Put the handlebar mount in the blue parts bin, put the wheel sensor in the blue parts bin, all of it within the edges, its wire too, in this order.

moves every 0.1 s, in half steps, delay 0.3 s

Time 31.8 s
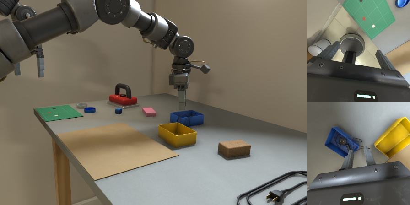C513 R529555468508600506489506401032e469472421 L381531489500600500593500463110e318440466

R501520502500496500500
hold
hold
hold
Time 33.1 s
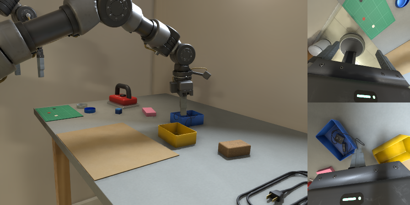C513 R530559468509599507509506401000e470473421 L381531489500600500593500463110e318440466

R516554551523532488500
R509564522512520497500
R502546503518544510500
R498520501529580520500e520528487
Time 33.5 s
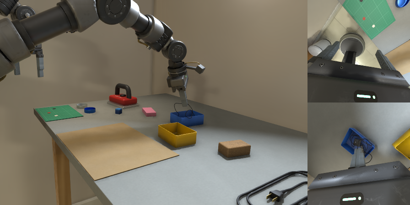C513 R533556482528594521475528407000e470472421 L381531488500600500593500463110e318440466

R500504500535602525500e520526483
R500502500537608529500
R501502502537608529500
R500504500537610529500
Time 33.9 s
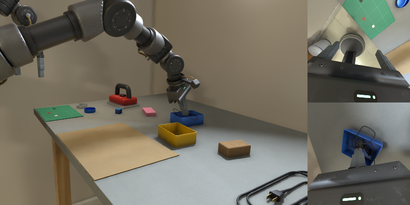C513 R535565485531592524446538425000e474479421 L381531489500600500593500463110e318440466

R500502500537610529500
R500502500537610529500
R501502502537610529500e514532491
R501504502537610529500
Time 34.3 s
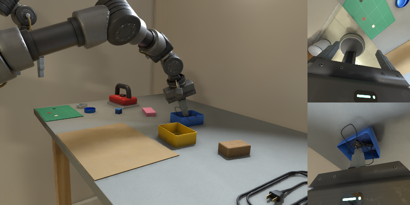C513 R535566485531592524406533496000e477484419 L381531489500600500593500463110e318440466

R502504499537610529500
R501502502536610527500
R500502500537610529500
R501502502539610528500e502504499
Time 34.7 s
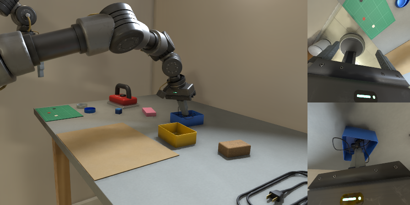C513 R535566485531592524422510562000e480490418 L381531489500600500593500463110e318440466

R500504500537610529500
R499500503537608529500e498496504
R500502500537608529500e499498503
R501500502536610527500e497496502
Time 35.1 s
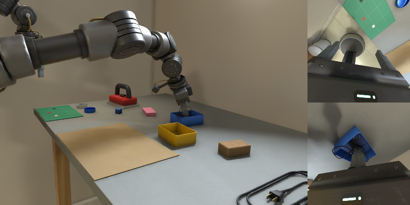C513 R535567485531592524499475597000e481493417 L381531489500600500593500463110e318440466

R500504500537610529500e499500503
R501502502537610529500e498500501
R500504500537610529500e498500501
R500502500537612529500e498500501
